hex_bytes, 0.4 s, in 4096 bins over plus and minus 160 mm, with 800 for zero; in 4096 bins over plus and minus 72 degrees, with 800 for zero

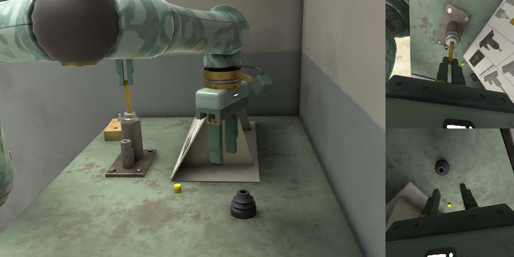R 44 273 684, 0 100 -1, -53 -1 -85, 44. L -169 188 955, 2 97 -26, 100 0 5, 9. Base. Camera 400, -1 31 95, 100 5 0

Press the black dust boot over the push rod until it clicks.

8008008008008008009948388078ED800800800FF8800800800
